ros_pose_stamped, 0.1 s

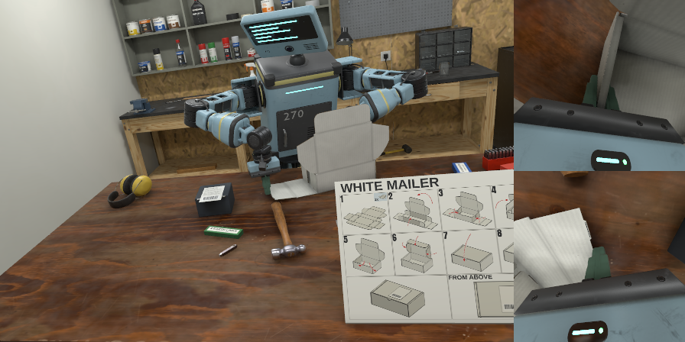R 509 -283 22, -1 0 -100, 4 -100 0, 0. L 487 113 26, 52 3 -85, 8 -100 1, 9. Base. Camera 1824 -467 633, -92 11 -37, 18 97 -15
right_pose: {position: {x: 0.5091, y: -0.2828, z: 0.0217}, orientation: {x: 1.000, y: 0.022, z: -0.005, w: 0.001}}
right_gripper: {position: 0.0000}
left_pose: {position: {x: 0.4867, y: 0.1129, z: 0.0262}, orientation: {x: -0.962, y: -0.038, z: -0.270, w: 0.007}}
left_gripper: {position: 0.0094}
base: {forward: 0.0000, left: 0.0000, turn_left: 0.000}

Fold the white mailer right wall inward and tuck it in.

right_pose: {position: {x: 0.5095, y: -0.2734, z: 0.0391}, orientation: {x: 1.000, y: 0.024, z: -0.006, w: -0.003}}
right_gripper: {position: 0.0005}
left_pose: {position: {x: 0.4894, y: 0.1148, z: 0.0201}, orientation: {x: -0.959, y: -0.039, z: -0.279, w: 0.009}}
left_gripper: {position: 0.0070}
base: {forward: 0.0000, left: 0.0001, turn_left: 0.000}
